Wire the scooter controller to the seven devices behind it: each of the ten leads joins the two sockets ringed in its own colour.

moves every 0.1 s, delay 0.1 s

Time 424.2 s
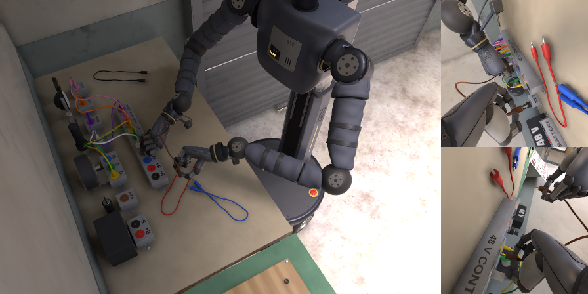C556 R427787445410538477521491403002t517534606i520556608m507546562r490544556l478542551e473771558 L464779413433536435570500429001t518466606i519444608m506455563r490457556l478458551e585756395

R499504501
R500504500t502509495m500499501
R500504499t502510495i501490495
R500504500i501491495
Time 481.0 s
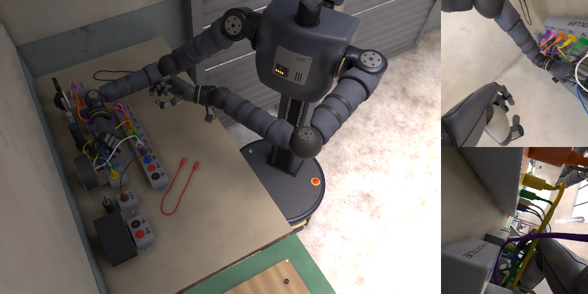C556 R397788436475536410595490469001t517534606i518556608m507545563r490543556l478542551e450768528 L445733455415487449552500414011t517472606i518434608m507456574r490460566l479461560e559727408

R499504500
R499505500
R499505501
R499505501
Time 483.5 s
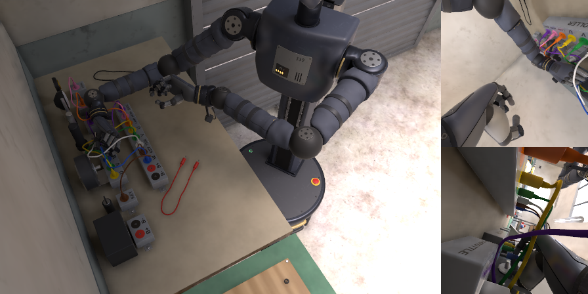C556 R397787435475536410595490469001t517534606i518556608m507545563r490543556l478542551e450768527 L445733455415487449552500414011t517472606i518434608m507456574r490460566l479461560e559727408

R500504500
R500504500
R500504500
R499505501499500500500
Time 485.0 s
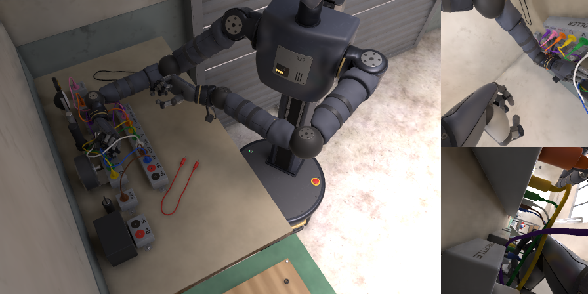C556 R397789436475535410595490469000t517535606i519556608m507545564r490542557l478542552e450769526 L445733455415487449552500414011t517472606i518434608m507456574r490460566l479461560e559727408

R497511501
R497513502
R497515501
R497517500
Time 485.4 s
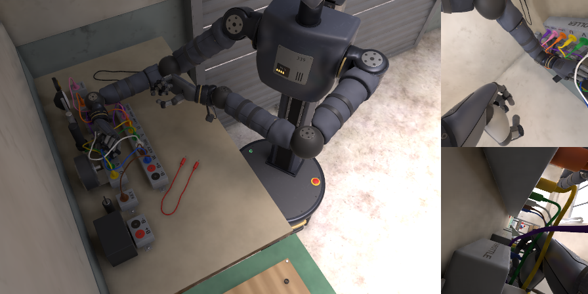C556 R396791436475534410595490469000t515539605i518559608m507545563r490543556l478542551e450768525 L446733455415487449552500414011t517472606i518434608m507456574r490460566l479461560e559727408

R496518500
R495516500
R495516500
R496516500
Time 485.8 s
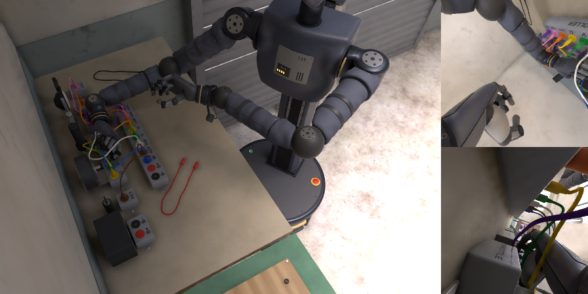C556 R396792436475534409595490470000t513540604i518561607m507545563r490543556l478542551e449768523 L446733455415487449552500414011t517472606i518434608m507456574r490460566l479461560e559727408

hold
hold
hold
R500505500t509521485i507470480r500499500
R504497500t507511494i504480490m500499504r500499502l501498502
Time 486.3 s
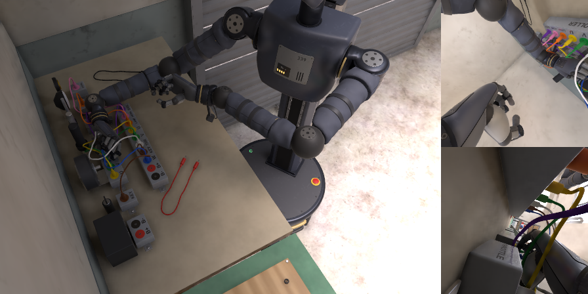C556 R396793436475534410595490470000t512541603i518561607m507545563r490543556l478542551e449768523 L446733455415487449552500414011t517472606i518434608m507456574r490460566l479461560e559727408

R504496500t505497502i501496499m499500507r500499505l500499504
R502496500t504493503i500503500m499499510r500498506l501499505
R501494501t503494502i499505500l501499504
R501493502t502495500r500500502l500500502
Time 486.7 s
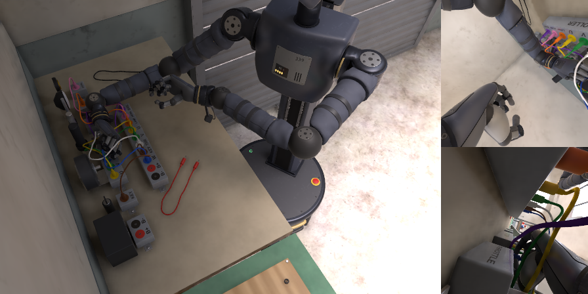C556 R397792436475536410595490469002t516535606i519559608m506544570r490542561l478540555e450770527 L444733455415487449552500414011t517472606i518434608m507456574r490460566l479461560e559727408

R501489504r500500502l500500502e497496510
R500483506t500500499i500499500e497495512
R501475507i500499500r500500502l500500502
R502467507501500500500t499501500r500500502
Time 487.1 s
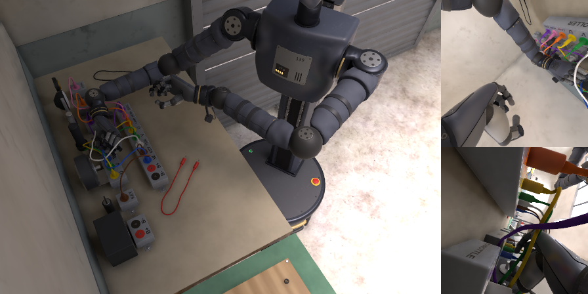C556 R397786437475536410595490469008t518531606i518563608m506544574r490541564l478540558e450768530 L445733455415487449552500414011t517472606i518434608m507456574r490460566l479461560e559727408

R502456508506499501500
R502448509512499502500t499497501i499503500r500499501l501499501
R502451509513499502500i500503500
R502460507511499501500t500497500e485472506
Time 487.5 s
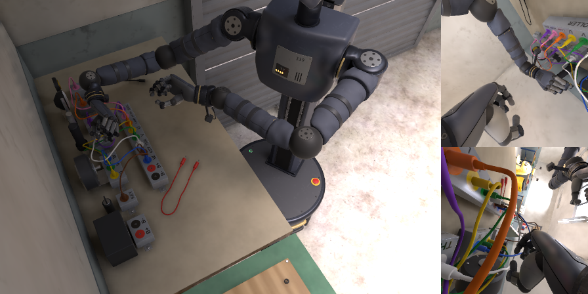C556 R398765442474546415595496469009t517530607i518564608m506544574r490540566l479539560e443758536 L445733455415487449552500414011t517472606i518434608m507456574r490460566l479461560e559727408

R501472505508500500500
R501482503504500500500
R501492501
hold
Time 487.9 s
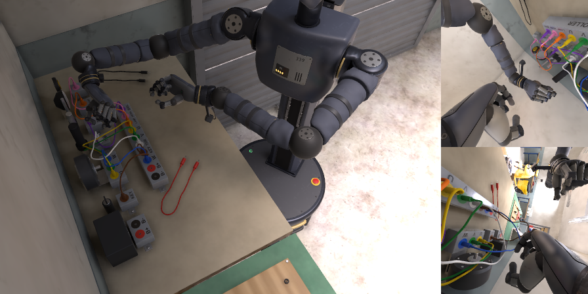C556 R398755444474554420595500469011t517528606i518565608m506544574r490540566l479539560e440752537 L445733455415487449552500414011t517472606i518434608m507456574r490460566l479461560e559727408

R500500500500500500500
hold
R500499500 L501499500
R500495500e500494500 L501495500e500495500
R500487500e500486500 L500487500e500487500
R501480500e500480500 L500480500e500481500
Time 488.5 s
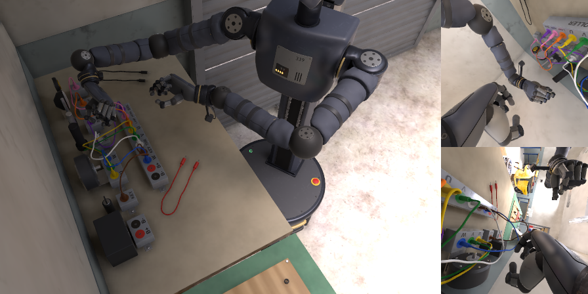C556 R398753444474554420595499469011t517528606i518565608m506544574r490540566l479539560e440749537 L445731455415487449552500414011t517472606i518434608m507456574r490460566l479461560e559724408

R501477500e500478500 L501477500e500478500
R501479500e500479500 L501479500e500479500
R500485500e500483500 L500485500e500484500
R500493500 L500493500
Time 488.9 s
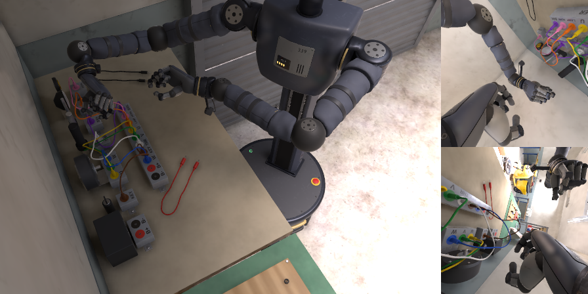C556 R398743444474554420595500469011t517528606i518565608m506544574r490540566l479539560e440740537 L445722455415487449552500414011t517472606i518434608m507456574r490460566l479461560e559715408

hold
hold
hold
hold
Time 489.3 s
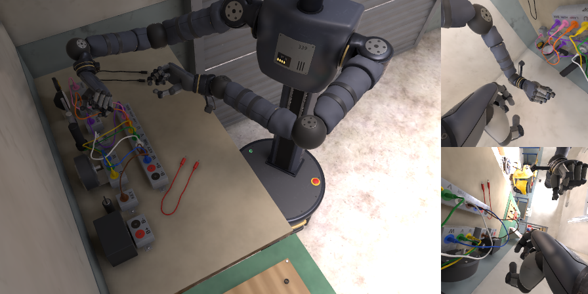C556 R398742444474554420595499469011t517528606i518565608m506544574r490540566l479539560e440740537 L445721455415487449552500414011t517472606i518434608m507456574r490460566l479461560e559715408

hold
L501499500501501500500
L501496499503502501500
L502492498507503502500
L505488497511505503500
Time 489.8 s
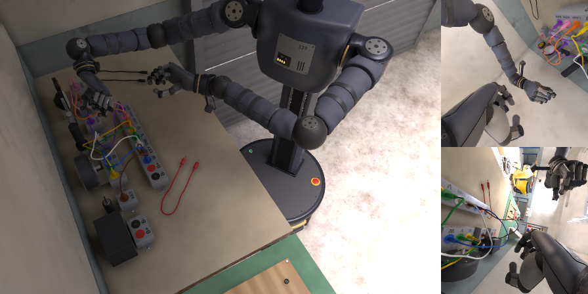C556 R398742444474554420595499469011t517528606i518565608m506544574r490540566l479539560e440740537 L445720455414488450550502414011t517472606i518434608m507456574r490460566l479461560e560715408

L507485495515507504500
L510481491518508505500e517517491
L513478487519510505500
L517477482520511505500
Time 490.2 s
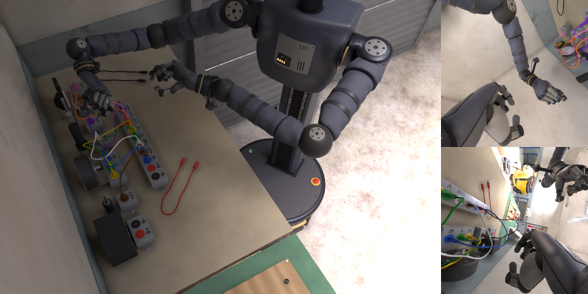C556 R398742444474554420595499469011t517528606i518565608m506544574r490540566l479539560e440739537 L448713452410494458539528412011t517472606i518434608m507456574r490460566l479461560e568724404

L521477476521511505500e529527491
L526479471520512504500e532526492
L532484466519512502500e537530494
L537490461518511500500e541533497
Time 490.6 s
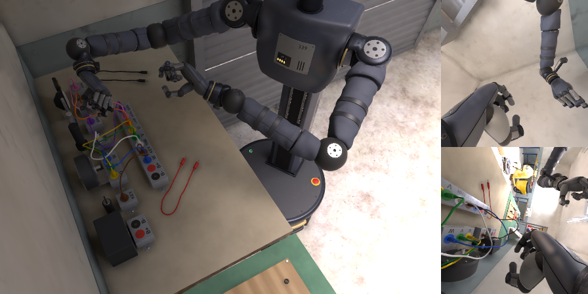C556 R398742444474554420595499469011t517528606i518565608m506544574r490540566l479539560e440739537 L457704443404499471524553419011t517472606i518434608m507456574r490459566l479461560e578732400

L541498458515509497500e543532500
L545507456513507494500e546530503
L548516455512505490500e548527506
L550523455511503486500e549523508
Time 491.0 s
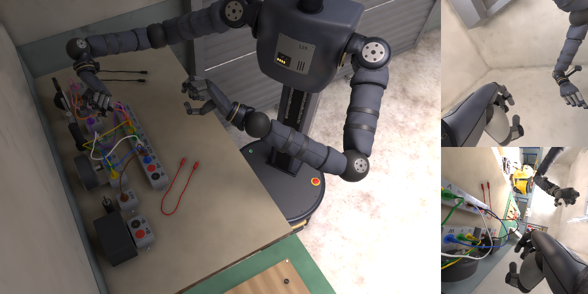C556 R398742444474554420595499469011t517528606i518565608m506544574r490540566l479539560e440739537 L478705423401511487517572433011t517472606i518434608m507456574r490459566l479461560e603748401

L552531455511500482500e549519510
L555537455511497478500e549515512
L557540456511493475500e549510513
L559540459511490474500e547505513
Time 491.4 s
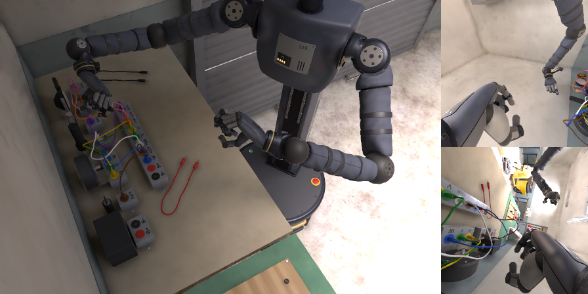C556 R398742444474554420595499469011t517528606i518565608m506544574r490540566l479539560e440739537 L499718406407537490536574443011t517472606i518434608m507456574r490459566l479461560e620754404

L560539461512487474500e544501513
L560537464512484474500e541498513
L559532468511482476500e537495513
L557526472511482478500e532493512
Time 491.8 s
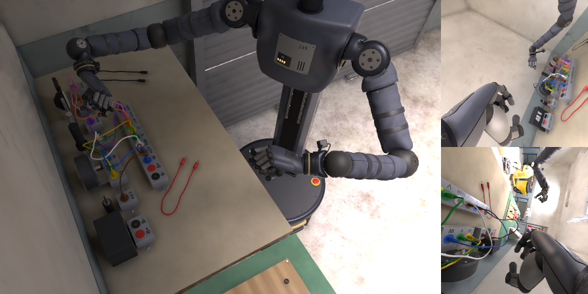C556 R398742444474554420595499469011t517528606i518565608m506544574r490540566l479539560e440739537 L526737388432571484572561467011t517472606i518434608m507456574r490459566l479461560e640755411

L553521477510482480500e527492510
L547516481508483483500e523491508
L539511485506485486500e519492506
L531507488504487490500e514493505
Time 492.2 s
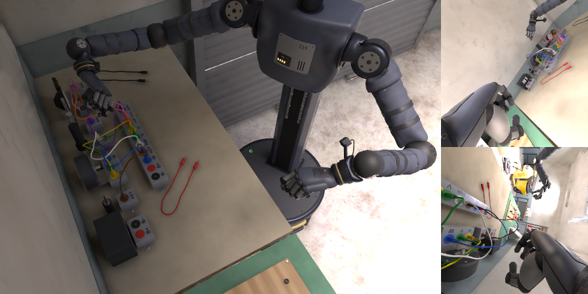C556 R398742444474554420595499469011t517528606i518565608m506544574r490540566l479539560e440739537 L552747377461590481592539498011t517472606i518434608m507456574r490459566l479461560e653752416

L522504492503490493500e509495503
L512502496502495495500e505497501
L505501499501498498500
hold
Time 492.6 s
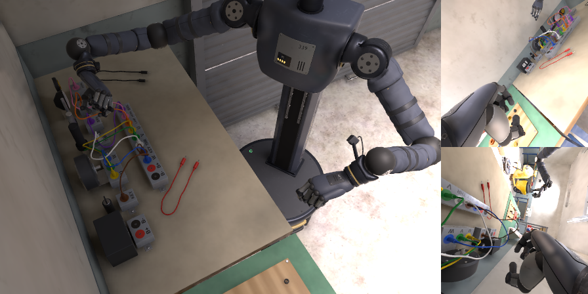C556 R398742444474554420595499469011t517528606i518565608m506544574r490540566l479539560e440739537 L563750373475595481595528514011t517472606i518434608m507456574r490459566l479461560e658750418

hold
hold
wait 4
B500500497
B500500487
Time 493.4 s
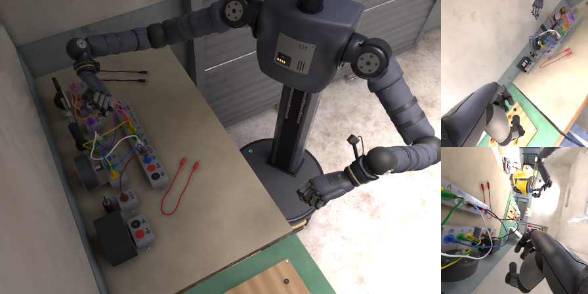C556 R398742444474554420595499469011t517528606i518565608m506544574r490540566l479539560e440739537 L563750373475595481595528514011t517472606i518434608m507456574r490459566l479461560e658750418

B500500470
R499500502 L498500501 B500500453
R498500503 L497500502 B500500442
R498500503500500500500 B500500437
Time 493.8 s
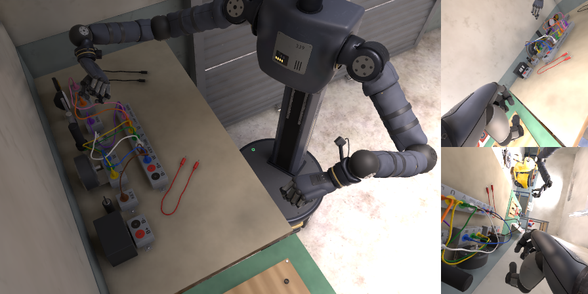C556 R391742468464554424590500457011t517528606i518565608m506544574r490540566l479539560e444739555 L544750376473595485596528501011t517472606i518434608m507456574r490459566l479461560e644750407

B500500438
B500500443
B500500454
R501500499 B500500469
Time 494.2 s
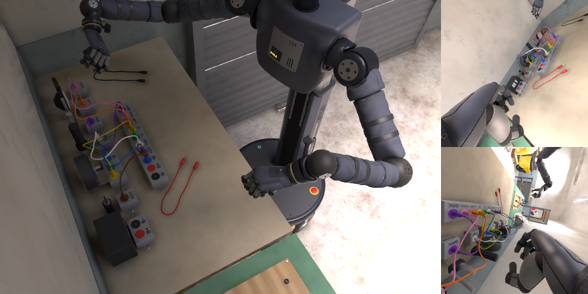C556 R385742501451554431581500442011t517528606i518565608m506544574r490540566l479539560e453739577 L520750383471595490595528485011t517472606i518434608m507456574r490459566l479461560e624750396

R501500498 B500500486
R501500497 L502500498
hold
hold
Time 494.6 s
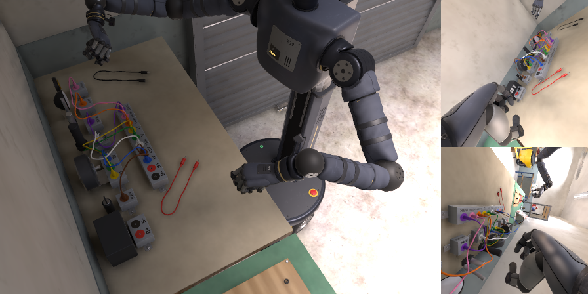C556 R385742505449554433580500440011t517528606i518565608m506544574r490540566l479539560e455739579 L517750384470595491594528482011t517472606i518434608m507456574r490459566l479461560e621750395

L500500501
hold
hold
hold
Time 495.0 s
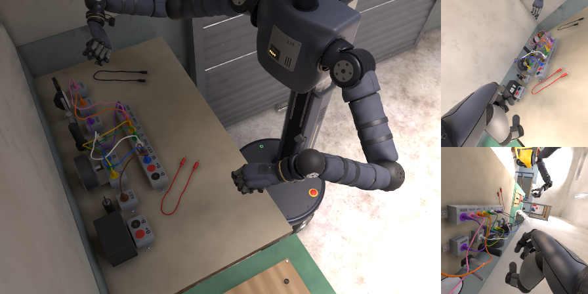C556 R385742505450554433580500440011t517528606i518565608m506544574r490540566l479539560e455739579 L517750384470595491594528482011t517472606i518434608m507456574r490459566l479461560e622750395

R511502494502504497500 L492505508502501499500
R522505488505509492500 L482510519504503497500
R529508484507514487500 L471514530507505494500
R532509481508517484500 L463518537510506492500
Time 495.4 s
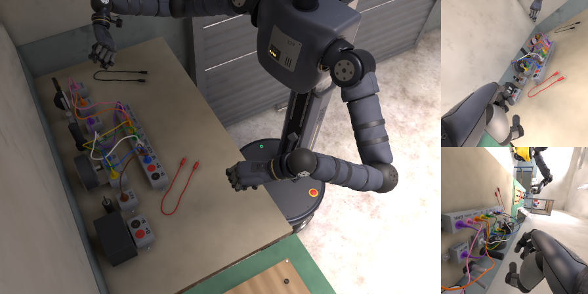C556 R391744501448562441574497432011t517528606i518565608m506544574r490540566l479539560e457740582 L512753390473596496595525481011t517472606i518434608m507456574r490459566l479461560e617751395

R533509481507518482500 L460521540512507491500
R532509482505518480500 L460522541513507490500
R531508482504518479500 L461522541513507489500
R531508483503518479500 L462524540513507488500
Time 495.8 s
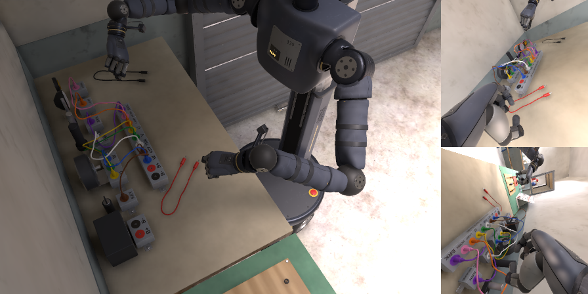C556 R408750493457583464546486412011t517528606i518565608m506544574r490540566l479539560e460738588 L493764411491598519595514473011t517472606i518434608m507456574r490459566l479461560e589757396

R531509483501517479500 L463529538513507488500
R534510482499517478500 L466535535512506489500
R539511479497517478500 L472543529510504491500
R542511477496515480500 L479548522509503492500
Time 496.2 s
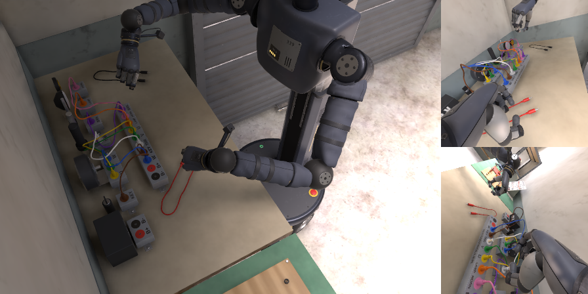C556 R424755485478594473515476404011t517528606i518565608m506544574r490540566l479539560e461740588 L478780427511592537594503466011t517472606i518434608m507456574r490459566l479461560e570761404

R535509481498509488500 L487541515505502495500
R525506487499504495500 L492527509
R513503493 L496513504
hold
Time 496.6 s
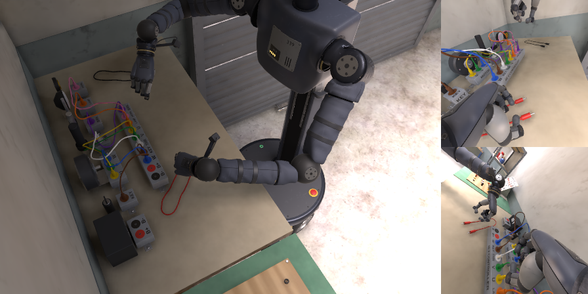C556 R436758479486595472504472404011t517528606i518565608m506544574r490540566l479539560e462743587 L474793432516590541593500464011t517472606i518434608m507456574r490459566l479461560e565763410

hold
hold
hold
hold
L502507503501501500500
